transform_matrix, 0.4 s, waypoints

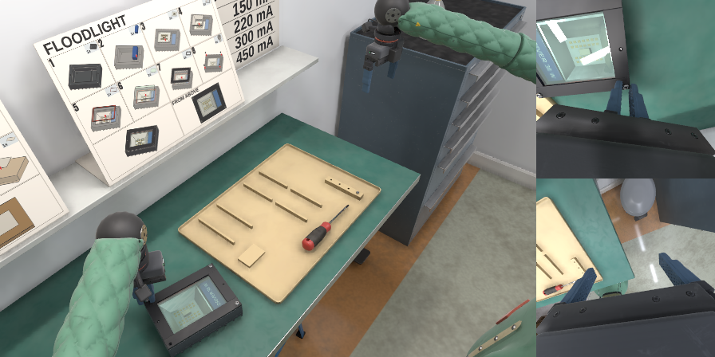R 759 -409 235, 0 0 -100, 0 -100 0, 110. L 704 436 63, 0 0 -100, 45 89 1, 13. Camera 149 557 863, 56 -48 -68, -67 -75 -2
right matrix: 1.000 0.000 -0.002 0.759 0.000 -1.000 -0.001 -0.409 -0.002 0.001 -1.000 0.235; gripper: 0.110
left matrix: -0.891 0.453 0.002 0.704 0.453 0.891 0.005 0.436 0.000 0.005 -1.000 0.063; gripper: 0.013

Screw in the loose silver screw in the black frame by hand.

right matrix: 1.000 0.000 -0.001 0.759 0.000 -1.000 -0.001 -0.409 -0.001 0.001 -1.000 0.235
left matrix: -0.980 0.201 -0.002 0.704 0.201 0.980 0.004 0.436 0.002 0.003 -1.000 0.062; gripper: 0.022
